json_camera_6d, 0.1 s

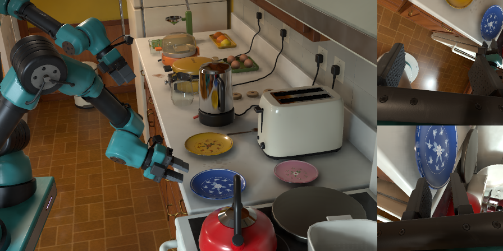R -20 138 1443, 91 38 18, 42 -81 -40, 30. L -213 -158 1645, 58 78 23, 38 -1 -92, 94. Camera 819, -5 -90 -44
{"right": {"position": [-0.020, 0.138, 1.443], "rotation": [0.007, -0.442, 0.897, 0.422, -0.812, -0.403], "gripper": 0.030}, "left": {"position": [-0.213, -0.158, 1.645], "rotation": [0.716, -0.629, 0.302, 0.382, -0.009, -0.924], "gripper": 0.094}}

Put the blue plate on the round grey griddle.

{"right": {"position": [-0.016, 0.146, 1.448], "rotation": [0.007, -0.442, 0.897, 0.422, -0.812, -0.403], "gripper": 0.030}, "left": {"position": [-0.213, -0.158, 1.645], "rotation": [0.716, -0.629, 0.302, 0.382, -0.009, -0.924], "gripper": 0.094}}
